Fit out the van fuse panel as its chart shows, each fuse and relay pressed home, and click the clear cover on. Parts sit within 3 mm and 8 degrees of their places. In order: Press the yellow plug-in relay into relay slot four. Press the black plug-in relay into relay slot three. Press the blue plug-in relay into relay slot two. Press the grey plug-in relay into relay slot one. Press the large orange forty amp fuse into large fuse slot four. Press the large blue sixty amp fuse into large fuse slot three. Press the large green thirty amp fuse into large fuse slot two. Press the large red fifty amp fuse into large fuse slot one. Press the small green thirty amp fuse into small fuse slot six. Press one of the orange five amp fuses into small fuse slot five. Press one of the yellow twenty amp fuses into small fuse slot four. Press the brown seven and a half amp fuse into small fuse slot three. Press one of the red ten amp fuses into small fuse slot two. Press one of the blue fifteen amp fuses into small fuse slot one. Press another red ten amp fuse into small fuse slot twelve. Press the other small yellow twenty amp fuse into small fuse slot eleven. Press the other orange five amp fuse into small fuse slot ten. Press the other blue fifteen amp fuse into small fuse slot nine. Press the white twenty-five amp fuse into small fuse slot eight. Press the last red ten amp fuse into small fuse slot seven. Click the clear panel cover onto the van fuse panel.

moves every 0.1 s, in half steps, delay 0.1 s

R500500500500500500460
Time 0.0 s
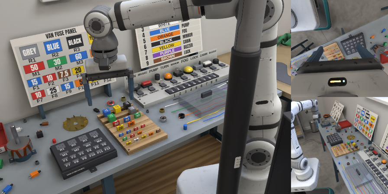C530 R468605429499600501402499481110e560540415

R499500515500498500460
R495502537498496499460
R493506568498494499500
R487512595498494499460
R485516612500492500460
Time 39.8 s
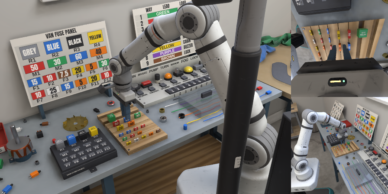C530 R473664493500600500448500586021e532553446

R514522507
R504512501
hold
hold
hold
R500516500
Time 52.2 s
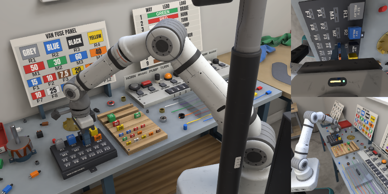C530 R434668462500600500448500586008e510563435

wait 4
R500496500
hold
hold
R500500500
hold
hold
hold
R500500500500500500513
hold
hold
hold
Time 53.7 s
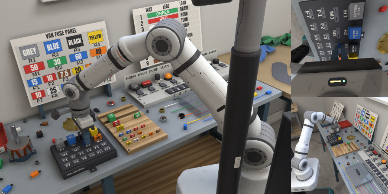C530 R434668462500600500448500586017e510563435

hold
hold
R500492500
R500474500
R504458506
R519456519
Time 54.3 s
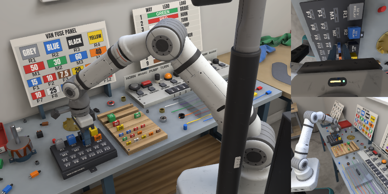C530 R434665462500600500448500586021e511562435

R537462539
R558472559
R569480574
R575488580
R575492580
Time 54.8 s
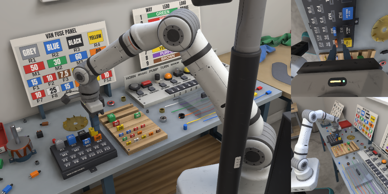C530 R447658474499600500448500586021e522556439

R575498580
R575502580
R575506580
R574510578
R574516578
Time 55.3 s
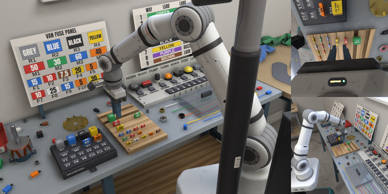C530 R466658494500600500448500586021e531554446

R568524571
R557528561
R542530543
R525528526
R513522511
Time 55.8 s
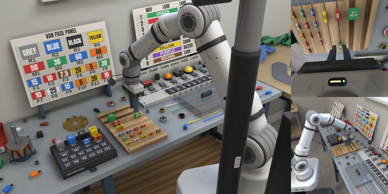C530 R480664508500600500448500586021e534555453

R503512503
hold
hold
hold
R500516500
R500530500
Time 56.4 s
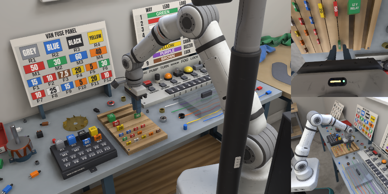C530 R481667509500600500448500586021e533556454

R501536498
R501528498
R501516498
hold
hold
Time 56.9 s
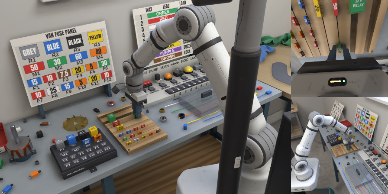C530 R481673509500600500448500586021e531558456

R500498500500500500479
hold
hold
hold
hold
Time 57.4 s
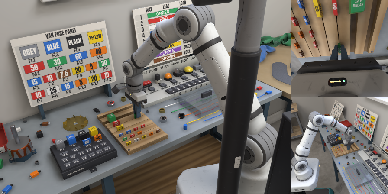C530 R481673509500600500448500586008e531558456

hold
R501496498
R501480498
R497458497
R483434483
R465424466
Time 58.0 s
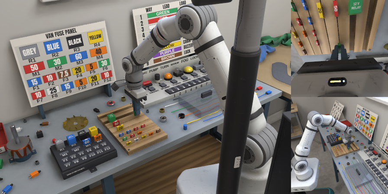C530 R480666508500600500448500586008e533556453

R444428448
R433444433
R424460426
R421470423
R420478422
